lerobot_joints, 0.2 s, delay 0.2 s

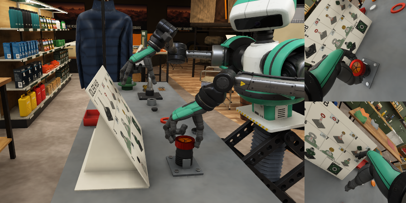R joints 97 20 -69 94 -125 97 -115, 555 7 1059, 0 0 -100, 100 0 0, 96, tips 15 -12 123, 23 106 124, 6 106 125, -10 40 66, -21 39 60. L joints -12 87 21 124 90 -55 -4, 444 286 936, 0 1 -100, -80 60 1, 61, tips 15 -9 124, 24 -85 125, 7 -85 125, -10 -40 66, -21 -39 60. Torso joints 220. Base. Camera 643 950 1249, -14 -95 -27, -99 14 2
{"right_j1.pos": 97.4, "right_j2.pos": 20.1, "right_j3.pos": -69.2, "right_j4.pos": 94.5, "right_j5.pos": -125.5, "right_j6.pos": 97.1, "right_j7.pos": -114.7, "right_grip.pos": 100, "right_thumb_x.pos": 15.1, "right_thumb_y.pos": -12.3, "right_thumb_z.pos": 123.0, "right_index_x.pos": 23.2, "right_index_y.pos": 105.5, "right_index_z.pos": 124.3, "right_middle_x.pos": 6.1, "right_middle_y.pos": 106.3, "right_middle_z.pos": 125.3, "right_ring_x.pos": -9.7, "right_ring_y.pos": 40.2, "right_ring_z.pos": 66.3, "right_little_x.pos": -21.5, "right_little_y.pos": 38.5, "right_little_z.pos": 59.8, "left_j1.pos": -12.0, "left_j2.pos": 87.5, "left_j3.pos": 21.0, "left_j4.pos": 124.2, "left_j5.pos": 90.2, "left_j6.pos": -54.9, "left_j7.pos": -4.3, "left_grip.pos": 64, "left_thumb_x.pos": 14.9, "left_thumb_y.pos": -8.8, "left_thumb_z.pos": 124.3, "left_index_x.pos": 23.6, "left_index_y.pos": -84.5, "left_index_z.pos": 125.4, "left_middle_x.pos": 6.7, "left_middle_y.pos": -85.4, "left_middle_z.pos": 125.4, "left_ring_x.pos": -9.8, "left_ring_y.pos": -39.9, "left_ring_z.pos": 65.9, "left_little_x.pos": -21.5, "left_little_y.pos": -38.9, "left_little_z.pos": 59.8, "t1.pos": 220.1, "forward.pos": 0.0, "left.pos": 0.0, "turn_left.pos": 0.0}

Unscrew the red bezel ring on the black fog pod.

{"right_j1.pos": 97.4, "right_j2.pos": 20.1, "right_j3.pos": -69.1, "right_j4.pos": 94.5, "right_j5.pos": -125.4, "right_j6.pos": 97.2, "right_j7.pos": -114.7, "right_grip.pos": 100, "right_thumb_x.pos": 14.9, "right_thumb_y.pos": -12.0, "right_thumb_z.pos": 123.1, "right_index_x.pos": 22.6, "right_index_y.pos": 105.6, "right_index_z.pos": 124.3, "right_middle_x.pos": 5.5, "right_middle_y.pos": 106.3, "right_middle_z.pos": 125.3, "right_ring_x.pos": -9.8, "right_ring_y.pos": 40.2, "right_ring_z.pos": 66.1, "right_little_x.pos": -21.3, "right_little_y.pos": 38.5, "right_little_z.pos": 59.8, "left_j1.pos": -27.5, "left_j2.pos": 106.7, "left_j3.pos": 28.3, "left_j4.pos": 107.1, "left_j5.pos": 134.3, "left_j6.pos": -57.8, "left_j7.pos": -66.5, "left_grip.pos": 63, "left_thumb_x.pos": 14.8, "left_thumb_y.pos": -8.4, "left_thumb_z.pos": 124.3, "left_index_x.pos": 23.6, "left_index_y.pos": -84.3, "left_index_z.pos": 125.4, "left_middle_x.pos": 6.7, "left_middle_y.pos": -85.2, "left_middle_z.pos": 125.3, "left_ring_x.pos": -9.8, "left_ring_y.pos": -39.9, "left_ring_z.pos": 66.0, "left_little_x.pos": -21.2, "left_little_y.pos": -39.0, "left_little_z.pos": 59.0, "t1.pos": 219.6, "forward.pos": 0.0, "left.pos": 0.0, "turn_left.pos": 0.0}
